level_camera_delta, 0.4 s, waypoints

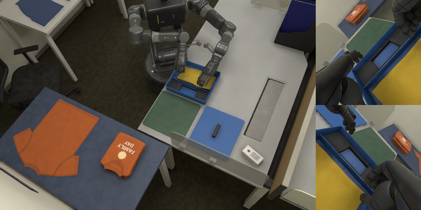R 9 1461 1128, -1 100 -2, -24 -2 -97, 21, tips 15 29 125, 21 64 126, 4 65 125, -13 65 122, -28 67 109. L 156 1457 1043, -2 100 -2, 70 3 72, 96, tips 14 35 107, 21 -130 108, 4 -127 111, -12 -127 107, -31 -120 90. Base. Camera 1561, -10 86 50, 99 11 0

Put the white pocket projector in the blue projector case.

R487496504500498500501t500499500i500500500m500500501r500499500l500500500 L512501508500495500500t501496504i500506505m500502502r500503503l503502502 B500500500
